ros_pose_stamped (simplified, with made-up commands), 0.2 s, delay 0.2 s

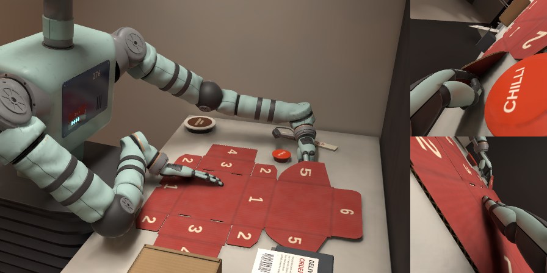R 301 154 763, 33 -4 -94, 91 29 30, 26, tips 46 88 62, 22 122 79, 3 131 84. L 583 328 787, 18 -41 -90, -37 82 -44, 0, tips 28 -65 79, 24 -92 102, 4 -34 54. Base. Camera 706 -836 1467, -31 84 -44, 94 35 0
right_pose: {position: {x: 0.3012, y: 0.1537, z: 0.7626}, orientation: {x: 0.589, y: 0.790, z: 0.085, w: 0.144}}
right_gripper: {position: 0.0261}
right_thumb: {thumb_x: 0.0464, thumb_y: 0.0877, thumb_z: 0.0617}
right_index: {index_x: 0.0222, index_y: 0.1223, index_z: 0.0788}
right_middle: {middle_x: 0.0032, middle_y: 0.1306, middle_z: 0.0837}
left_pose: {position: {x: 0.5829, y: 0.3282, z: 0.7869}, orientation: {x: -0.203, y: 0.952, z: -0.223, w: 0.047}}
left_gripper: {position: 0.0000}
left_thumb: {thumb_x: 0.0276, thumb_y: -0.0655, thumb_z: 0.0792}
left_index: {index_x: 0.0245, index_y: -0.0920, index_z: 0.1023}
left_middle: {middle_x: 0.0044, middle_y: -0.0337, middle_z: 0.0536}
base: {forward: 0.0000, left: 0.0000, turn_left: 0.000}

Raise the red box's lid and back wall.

right_pose: {position: {x: 0.3007, y: 0.1525, z: 0.7530}, orientation: {x: 0.585, y: 0.797, z: 0.059, w: 0.138}}
right_gripper: {position: 0.0110}
right_thumb: {thumb_x: 0.0464, thumb_y: 0.0848, thumb_z: 0.0664}
right_index: {index_x: 0.0252, index_y: 0.1113, index_z: 0.0904}
right_middle: {middle_x: 0.0062, middle_y: 0.1193, middle_z: 0.0948}
left_pose: {position: {x: 0.5816, y: 0.3147, z: 0.8177}, orientation: {x: -0.150, y: 0.949, z: -0.275, w: 0.042}}
left_thumb: {thumb_x: 0.0275, thumb_y: -0.0660, thumb_z: 0.0799}
left_index: {index_x: 0.0241, index_y: -0.0924, index_z: 0.1021}
left_middle: {middle_x: 0.0044, middle_y: -0.0341, middle_z: 0.0533}
base: {forward: 0.0000, left: -0.0001, turn_left: 0.000}
